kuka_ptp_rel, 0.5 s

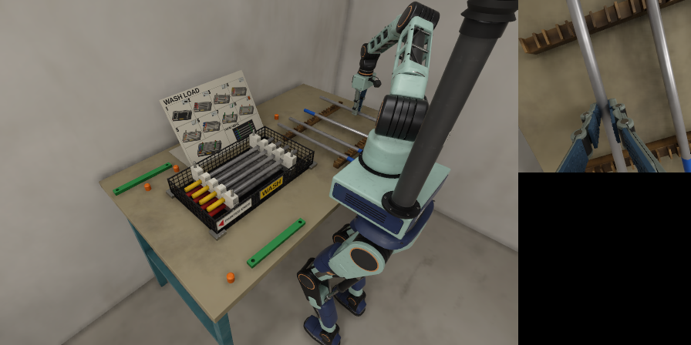R joints 68 59 23 71 -25 54 -37, 386 -503 69, 0 0 -100, 5 100 0, 16. Torso joints 399. Base. Camera -180 715 752, 55 -52 -65, -70 -71 -1

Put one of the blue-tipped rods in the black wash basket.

PTP_REL {A1 -4.06, A2 -14.56, A3 -1.84, A4 12.58, A5 6.33, A6 0.12, A7 18.64}
GRIP(0.0)
